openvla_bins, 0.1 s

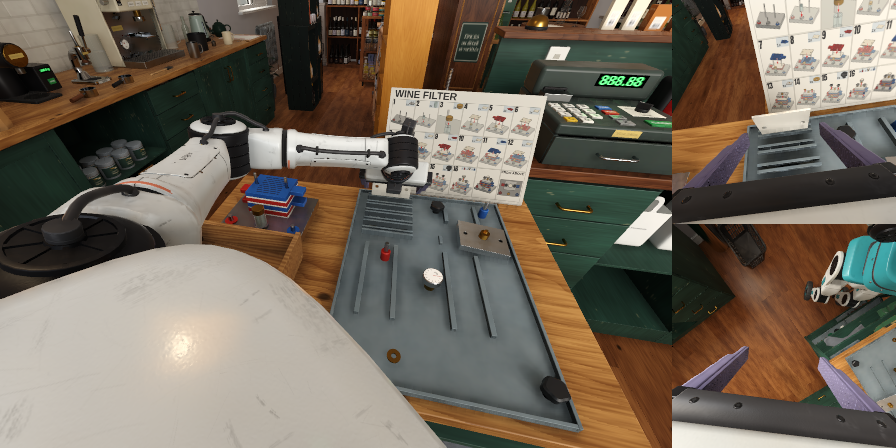R 482 232 -135, 0 75 66, -59 -54 61, 128. L 153 -103 754, 15 8 99, 98 13 -15, 128. Base. Head 54 41. Camera 505, 0 -75 -66

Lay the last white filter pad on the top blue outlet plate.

128 128 128 128 128 128 255 129 128 132 128 128 128 255 128 128 128 128 128
